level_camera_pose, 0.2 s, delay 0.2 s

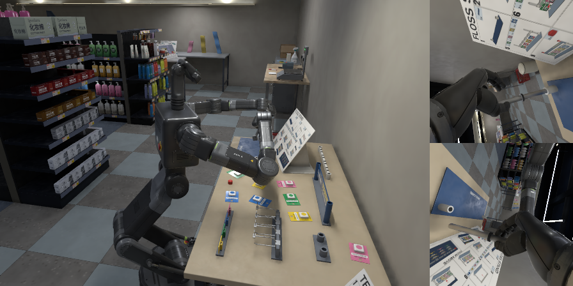R 287 578 1535, 62 55 56, -67 -1 74, 10, tips 15 32 124, 23 56 126, 5 57 125, -10 43 56, -22 41 51. L 348 617 1885, -24 60 77, -95 3 -32, 34, tips 15 -22 124, 24 -71 125, 7 -71 126, -10 -40 66, -22 -39 59. Base. Camera 827, 0 40 92, 100 -1 0
R572644634562555556433499574010t500500500i500500500m500500500r500500500l500500500 L587654721476560577405503468034t500500500i500500500m500500500r500500500l500500500 B500500500

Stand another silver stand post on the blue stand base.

R563651643554556563425499566000t501516495i498492497m500493497 Li500501500l500500499
